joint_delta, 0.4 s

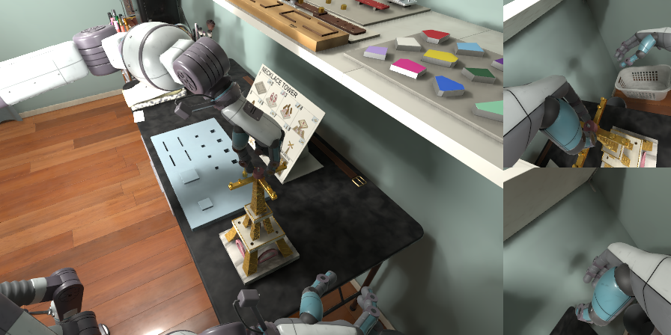R joints 39 20 46 121 33 -65 66, 648 -641 996, 90 31 -30, 32 -95 0, 45, tips 21 26 153, 30 91 154, 6 91 154. L joints 126 2 -80 87 75 -66 31, 684 -351 1069, 1 -3 -100, -56 83 -3, 11, tips 22 -35 153, 24 -76 155, 9 -56 79. Torso joints 363. Base. Camera 372 -719 1540, 44 57 -70, 78 -63 -2

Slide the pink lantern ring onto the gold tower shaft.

R500500500500500500500499t500500500i500500500m500500500 L500500500500500500500505t500505500i499495500m500501501 B500500500
